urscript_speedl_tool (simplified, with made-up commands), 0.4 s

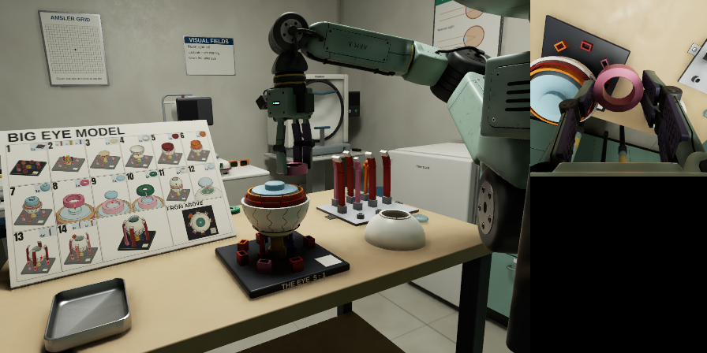R 52 108 670, 1 100 0, 68 -1 73, 56. Base. Camera 282, -1 20 98, 100 4 0

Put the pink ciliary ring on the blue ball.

speedl(in_tool([-0.071, -0.166, -0.030, 0.01, 0.01, 1.15]), a=5)
rq_move(148)
set_base([0.000, 0.000, 0.000])
